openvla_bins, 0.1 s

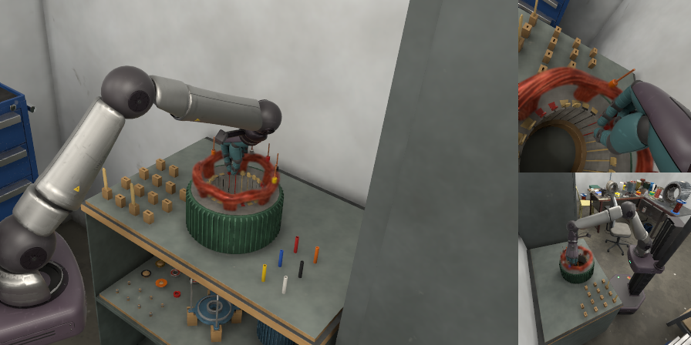R -72 -10 1471, -5 82 57, -56 -50 66, 0, tips 15 37 124, 16 56 126, 6 43 73, -10 41 66, -22 39 59. Base. Camera 951, 7 -84 -54

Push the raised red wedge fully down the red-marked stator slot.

127 135 132 128 128 128 0 128 128 128 128 128 128 128 128 128 128 128 128 128 128 128 128 128 128
